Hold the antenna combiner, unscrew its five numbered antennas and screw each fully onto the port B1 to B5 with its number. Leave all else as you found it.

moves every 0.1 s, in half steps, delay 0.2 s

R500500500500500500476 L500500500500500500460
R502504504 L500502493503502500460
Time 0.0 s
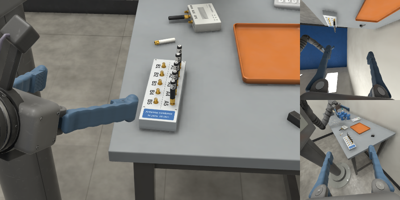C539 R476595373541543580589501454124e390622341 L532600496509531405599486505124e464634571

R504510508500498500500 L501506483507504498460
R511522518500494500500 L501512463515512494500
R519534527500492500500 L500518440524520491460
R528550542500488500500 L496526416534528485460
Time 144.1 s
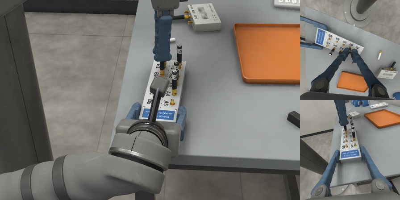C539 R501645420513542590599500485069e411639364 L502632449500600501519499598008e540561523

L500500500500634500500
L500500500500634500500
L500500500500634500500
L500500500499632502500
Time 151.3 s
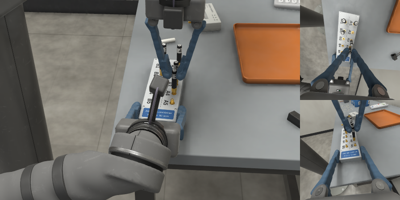C539 R500645421514542590599500485069e411639364 L508633433500600500600500507008e539548508

L499498502500354500500
L499498502500354500500
L499498502500354500500
L499498502500354500500
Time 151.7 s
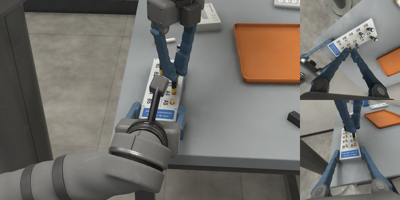C539 R500645421513542590599500485069e411639364 L508632433501600500558500582008e539555509

L497498500499354502500
L497498500499354502500
L497498500499354502500
L498498499502362501500
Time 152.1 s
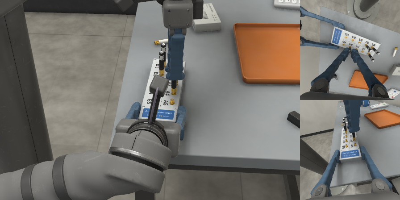C539 R500645421513542590599500486069e411639364 L508632433501600500474500597008e540562510

L498498499502402501500
hold
hold
hold
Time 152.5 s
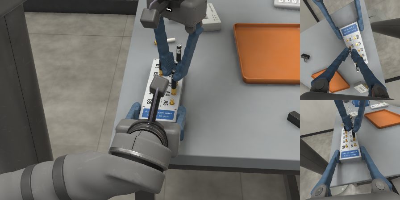C539 R500645420513542590599500485069e411639364 L508632433500600500416500554008e539568510

hold
L499498502500500500510
L499498502500500500505
hold
L500500500
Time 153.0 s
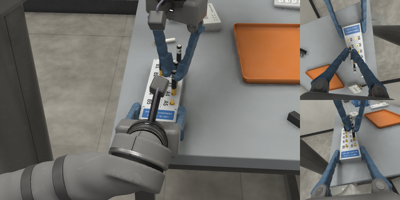C539 R500645420513542590599500485069e411639364 L508632433500600500415500552012e539568510

hold
hold
L500500500500508500500
L500500500500548500500
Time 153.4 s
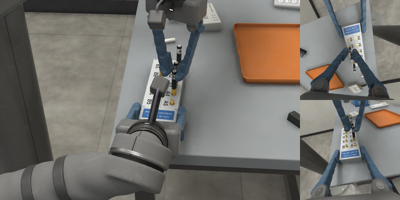C539 R500645420513542590599500485069e411639364 L508632433500600500415500552013e539568510

L500500500500596500500
L500500500500630500500
L500500500500642500500
L500500500499646502500
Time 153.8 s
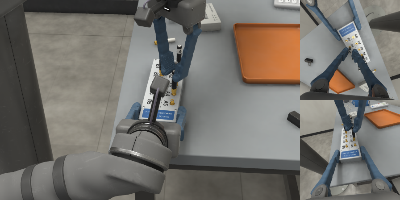C539 R500645420513542590599500485069e411639364 L508632433500600500446500584013e540564510

L502500501499646502500
L503500502500646500500
L500498500500646500500
L498498499500646500500
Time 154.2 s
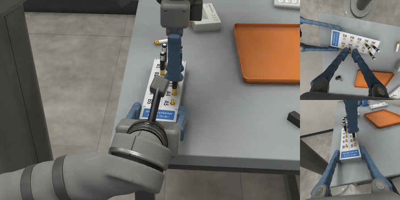C539 R501645420514542590599500485069e411639364 L508633433500600500530500595013e539556510

L501500498500646500500
L503500500500646500500
L500500500500646500500
L500498500500646500500
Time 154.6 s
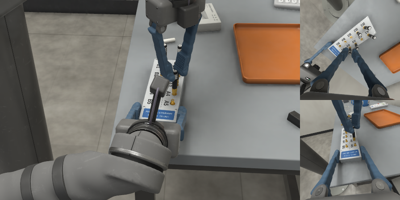C539 R501645420514542590599500485069e411639364 L508633433500600500593500538013e539549509

L499500502500646500500
L500500500502646501500
L500500500500646500500
L500500500500646500500
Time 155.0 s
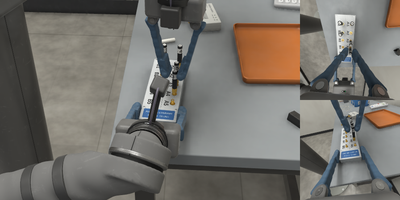C539 R501645420514542590599500485069e411639364 L508632433501600500588500452013e538543507

L500498500500646500500
L500500500502646501500
L500500500502646501500
L504500501500646500500
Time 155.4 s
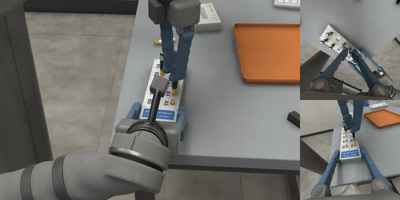C539 R501645420514542590599501485069e411639364 L507632433500600500519500402013e536538506

L500500500500646500500
L500500500500646500500
L500500500500638500500
L503500500500598500500
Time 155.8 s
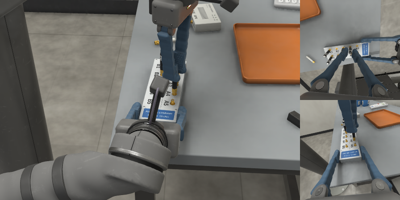C539 R501645420514542590599500485069e411639364 L508632433500600500429500430013e535534505

hold
hold
hold
hold
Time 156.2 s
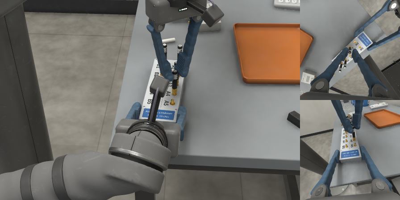C539 R501645420514542590599500485069e411639364 L508632433500600500410500456013e534533505

L500500500500500500487
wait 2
L501498498500492500500
L501498498500452500500
L501498498500406500500
L500498500500374500500
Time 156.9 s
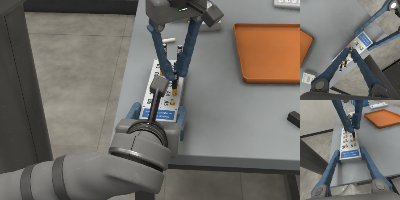C539 R501645420514542590599500485069e411639364 L508632433500600500414500449008e535533505

L500498500500362500500
L500498500500358500500
L500498500500358500500
L500498500500358500500
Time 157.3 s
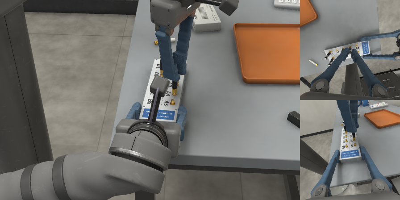C539 R501645420514542590599500485069e411639364 L508632433500600500465500406008e536536506

L500498500500358500500
L500498500500358500500
L502498501500358500500
L502498501500358500500
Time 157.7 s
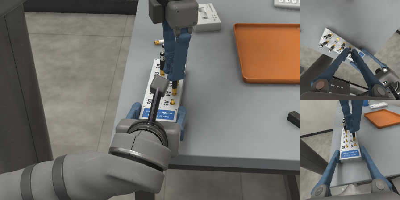C539 R501645420514542590599500485069e411639364 L508632433500600500557500418008e537541506

L500498500500358500500
L500498500500356500500
L499498502500356500500
L499498502500358500500
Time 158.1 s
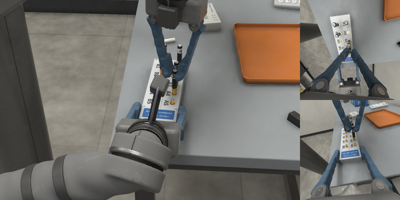C539 R501645421514542590599500485069e411639364 L508632433500600500598500478008e538546507

L499498502500358500500
L499498502500358500500
L500498500500358500500
L500498500500358500500
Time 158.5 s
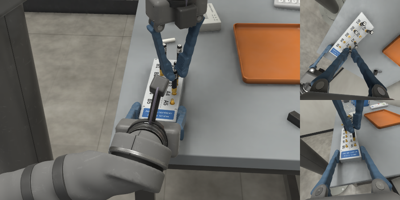C539 R501645421513542590599500485069e411639364 L508632433500600500573500568008e539552509

L500498500500358500500
L500498500500358500500
L499498502500358500500
L498498499500358500500
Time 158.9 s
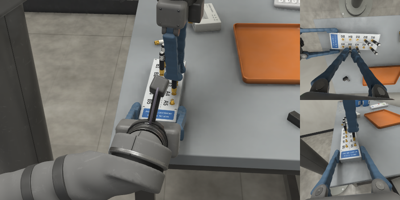C539 R501645420513542590599500485069e411639364 L508632433500600500507500600008e540559510

L498498499500366500500
L498498499500406500500
L500498500500452500500
hold
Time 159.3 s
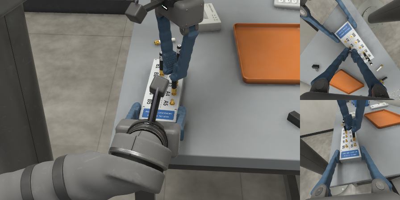C539 R501645420513542590599500485069e411639364 L508632433500600500431500572008e539566510

hold
hold
hold
hold
hold
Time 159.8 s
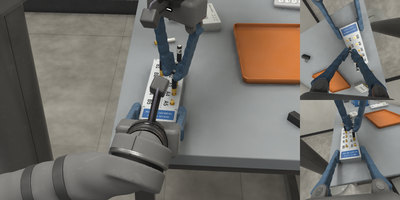C539 R501645420513542590599500485069e411639364 L508632433500600501423500563008e539567510

hold
hold
L500496500500500500510
L500496500500498500505
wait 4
L500502500500526500500
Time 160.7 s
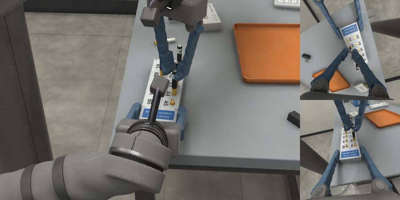C539 R501645420513542590599500485069e411639364 L508632433500600500422500563014e539566510

L500502500500572500500
L500500500500614500500
L498500499499636502500
L500500500499640502500
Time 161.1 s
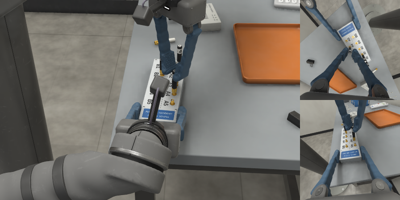C539 R501645420513542590599500485069e411639364 L508632433501600500457500590014e540563510

L500500500500642500500
L500500500500642500500
L500500500500642500500
L500500500500642500500
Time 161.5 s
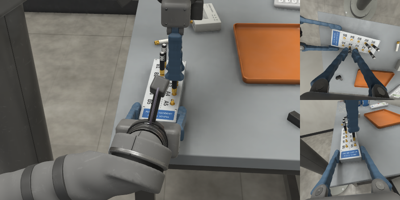C539 R501645420513542590599500485069e411639364 L508632433500600500530500595014e539556509

L500498500500642500500
L500498500500642500500
L500500500500642500500
L500500500499642502500
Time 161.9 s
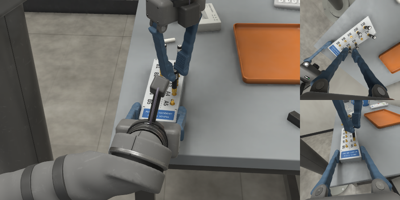C539 R501645420513542590599500485069e411639364 L508632433501600500592499540014e539549508

L500500500502642501500
L500500500502642501500
L500500500500642500500
L499500502500642500500
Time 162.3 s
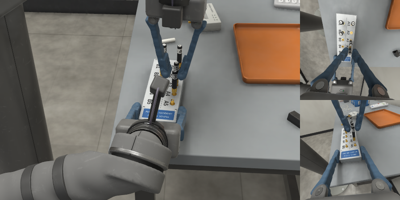C539 R501645420513542590599500485069e411639364 L508632433500600500590500457014e538543507

L499498502500642500500
L500500500500642500500
L501500498500642500500
L502500501502642501500
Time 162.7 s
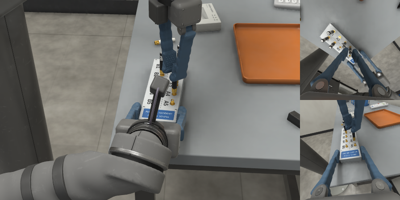C539 R501645420514542590599500485069e411639364 L508632433501600500516500401014e536538506

L500498500502642501500
L500500500502642501500
L500500500500642500500
L500500500500616500500
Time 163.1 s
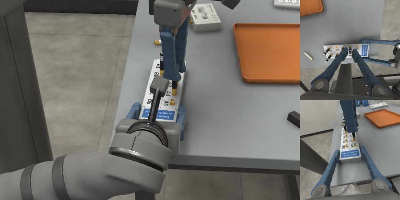C539 R501645420513542590599500485069e411639364 L508632433500600500444500417013e535535505

L500500500500572500500
hold
hold
hold
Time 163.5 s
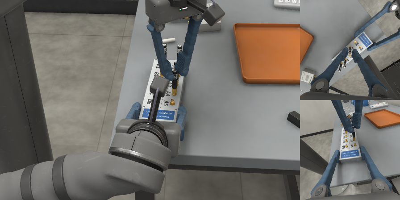C539 R501645420513542590599500485069e411639364 L508632433500600500410500456014e534532504

hold
hold
hold
L500502500
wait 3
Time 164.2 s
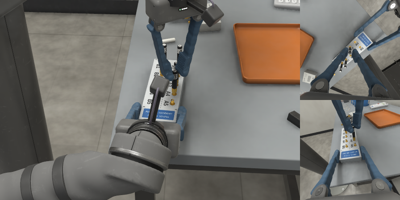C539 R501645420513542590599500485069e411639364 L508632433500600500410500456014e534533504

L500500500500500500487
hold
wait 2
L500500500500492500500
L500500500500452500500
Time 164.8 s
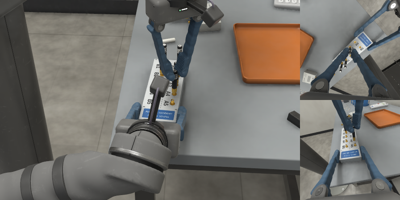C539 R501645420513542590599500485069e411639364 L508632433500600500410500456008e534533504

L500500500500408500500
L500500500500374500500
L500500500500362500500
L500500500500358500500
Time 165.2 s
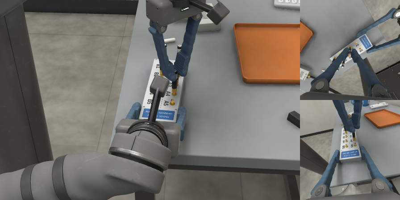C539 R501645420513542590599500485069e411639364 L508632433500600501437501422008e535534505

L500500500500358500500
L500500500498358499500
L500500500498358499500
L500500500498358499500
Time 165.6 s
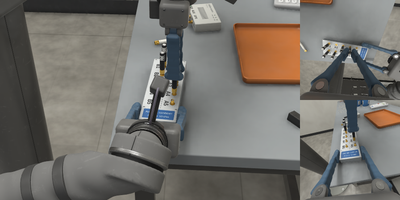C539 R501645420513542590599500485069e411639364 L508632433500600501507501400008e536538506

L500500500499358502500
L500500500499358502500
L500500500500358500500
L499500502500356500500
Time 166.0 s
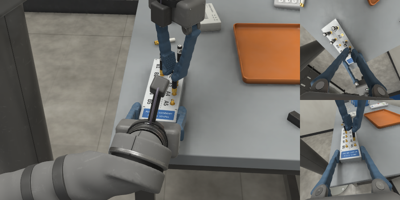C539 R501645420513542590599500485069e411639364 L508632433500600500586500449008e538543507

L499500502500356500500
L499500502500358500500
L500500500500358500500
L500500500500358500500
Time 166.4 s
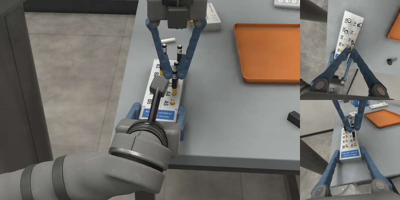C539 R501645420513542590599500485069e411639364 L508632433500600500598500522008e539549509

L500500500500358500500
L500500500500358500500
L500500500500358500500
L500500500500358500500e502534504
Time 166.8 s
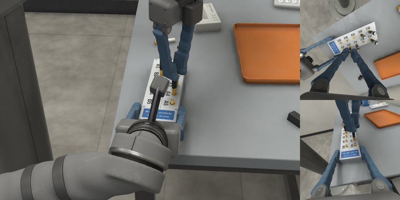C539 R501645420513542590599500485069e411639364 L508632433500600500548500588008e539555509

L500500500500358500500
L500500500500358500500
L500500500500366500500
L500500500500406500500
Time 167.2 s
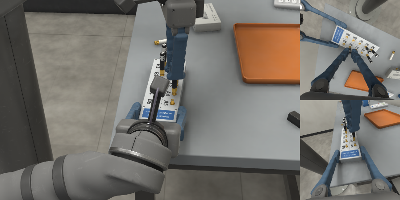C539 R501645420513542590599500485069e411639364 L508632433500600500465500594008e540562510

L500500500500450500500
hold
hold
hold
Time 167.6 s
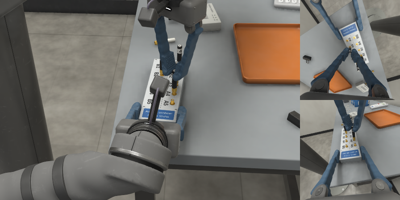C539 R501645420513542590599500485069e411639364 L508632433500600500423500563008e540566510

L500500500500500500510
L500500500500500500505
hold
hold
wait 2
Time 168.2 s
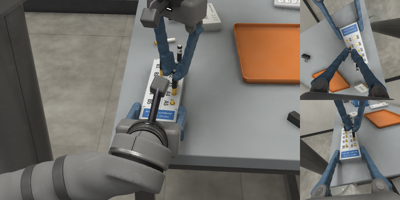C539 R501645420513542590599500485069e411639364 L508632433500600500422500563018e540566510

L500500500500508500500
L500500500500548500500
L500500500499594502500
L498498499499628502500
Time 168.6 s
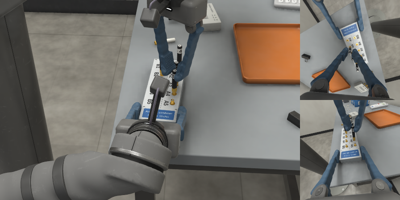C539 R501645420513542590599500485069e411639364 L508632433500600500424500565014e540565510

L500500500500638500500
L500500500500642500500
L500500500500642500500
L500498500500642500500
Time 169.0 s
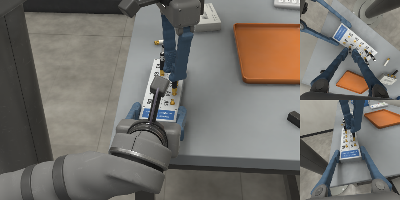C539 R501645420513542590599500485069e411639364 L508632433500600500487500599014e540558510

L500498500500642500500
L500500500500642500500
L500500500500642500500
L500500500500642500500
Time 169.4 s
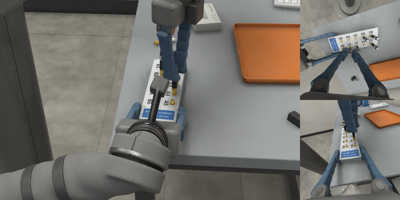C539 R501645420513542590599500485069e411639364 L508632433500600500574499567014e539551509

L500498500500642500500
L500500500500642500500
L500500500502642501500
L500500500502642501500
